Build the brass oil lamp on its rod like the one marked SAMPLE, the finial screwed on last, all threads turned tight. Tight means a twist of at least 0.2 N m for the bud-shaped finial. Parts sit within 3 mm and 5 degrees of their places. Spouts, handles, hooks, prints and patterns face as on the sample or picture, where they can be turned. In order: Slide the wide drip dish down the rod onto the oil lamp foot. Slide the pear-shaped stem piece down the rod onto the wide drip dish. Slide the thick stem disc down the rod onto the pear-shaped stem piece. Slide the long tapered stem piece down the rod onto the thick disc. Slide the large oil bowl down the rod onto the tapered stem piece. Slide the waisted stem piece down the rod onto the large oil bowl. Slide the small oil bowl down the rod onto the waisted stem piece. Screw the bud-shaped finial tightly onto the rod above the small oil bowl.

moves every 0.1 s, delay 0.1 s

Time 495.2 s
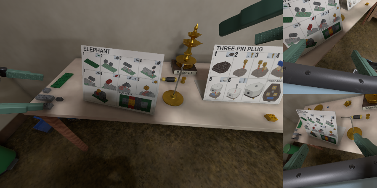C547 R545518302459560569591524533110e629532263 L427557304571553547548513413110e353538210 E498546

hold
E490499
E464497
E432494
E406491
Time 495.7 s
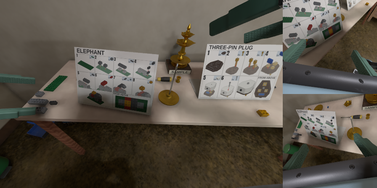C546 R539518306454560565588524541110e626532273 L421557298567553552555513417110e355539199 E494546

E396490
E407491
E437494
hold
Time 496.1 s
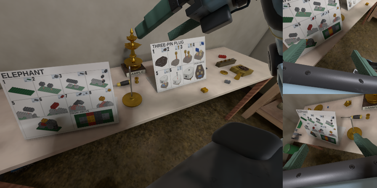C544 R504519315431560541564524573110e597533321 L399558260540553575584513446110e379540142 E470543

hold
hold
hold
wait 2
L495494507499498500500
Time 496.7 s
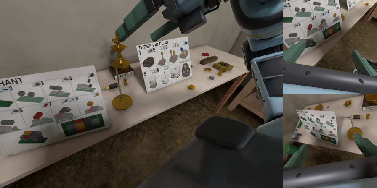C543 R498519315429560536559524577110e590533327 L397558252534553578587513453110e385540134 E466543

L490488515499496499500
L486481525498493499500
L484475532496490499500
L485471536494488499500
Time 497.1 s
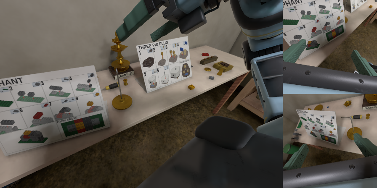C543 R498519315429560536559524577110e590533328 L393553258530554578590511458110e380547142 E466543

L488470537493486499500
L492469537492485500500
L494469536491485500500
L494469535491485500500
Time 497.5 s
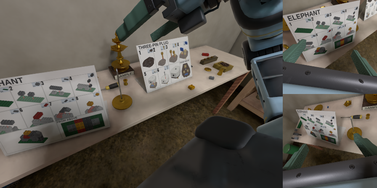C543 R498519315429560536559524577110e590533327 L387540274516562577597506476110e372554172 E466543

L494468535491485500500
L493468534492485499500
L492468533493485499500
L491468532493485499500
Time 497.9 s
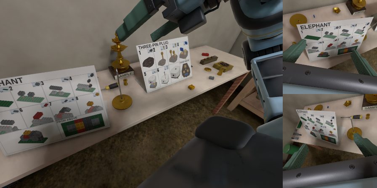C543 R498519315429560536559524577110e590533327 L384526290500572570600502498110e374541198 E466543

L491470529494485498500
L492476523496488498500
L493484515498492499500
L495492507
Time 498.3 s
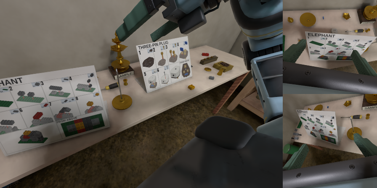C543 R498520315429560536559524577110e590533327 L381513302489578562598500519110e382526215 E466543

L498498502
L499500500500500501500
L500501500
E502500
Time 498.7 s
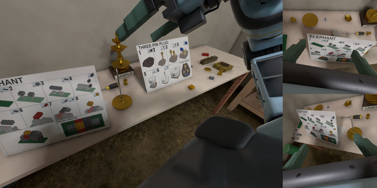C543 R498519315429560536559524577110e590533327 L380511304487578561598500522110e384523217 E466543

E516501
E544502
E578504
E608505
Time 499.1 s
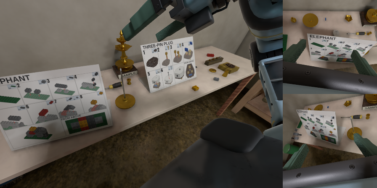C544 R503519315431560540564524573110e596533321 L385511311490578561599500515110e384523225 E469543

E630506
E639506
E635506
E618505
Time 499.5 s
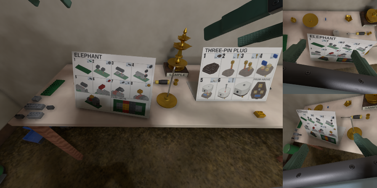C545 R546519301460560569592524532110e630532261 L442510357522578558593500465110e398523282 E499545

E589504
E553503
hold
hold
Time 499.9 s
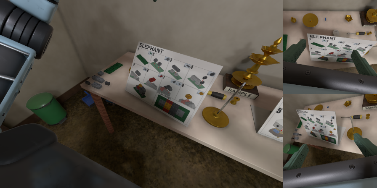C546 R573518275493560579597524490110e632532203 L502510369544578544570500428110e430522320 E524546

hold
hold
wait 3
B500502496
B499506489
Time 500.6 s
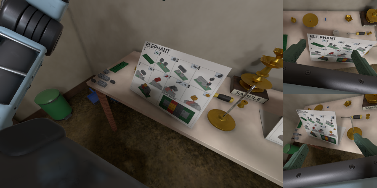C546 R574518272495560580596524488110e631532199 L506510369546578542567500426110e433522322 E526546

B499511481
B498515474
B498519467
B498523460
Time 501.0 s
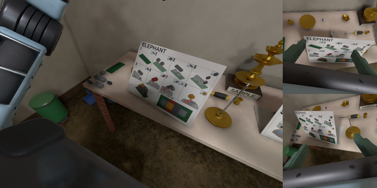C546 R574518272495560580596524488110e631532199 L506510369546578542567500426110e433522322 E526546

B498527454
B497530449
B497532445
B497534441
